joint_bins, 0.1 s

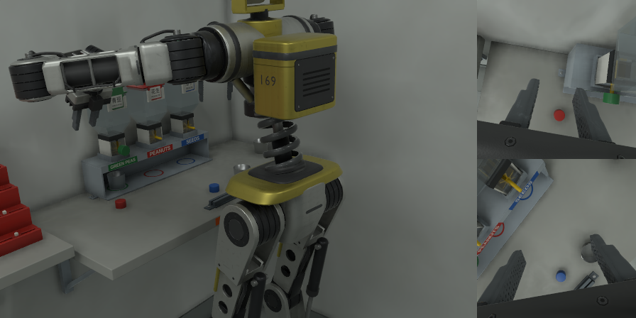R joints 81 46 -79 120 69 -100 103, 425 -184 269, 27 -14 -95, -53 -85 -2, 79. L joints 82 55 -86 112 59 -76 63, 508 229 254, 48 2 -88, 4 -100 0, 42. Torso joints 461. Base. Camera -812 870 610, 70 -64 -32, -69 -72 -4

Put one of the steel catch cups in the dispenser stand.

117 128 121 135 115 128 148 182 128 128 128 128 128 128 128 96 128 128 128 128
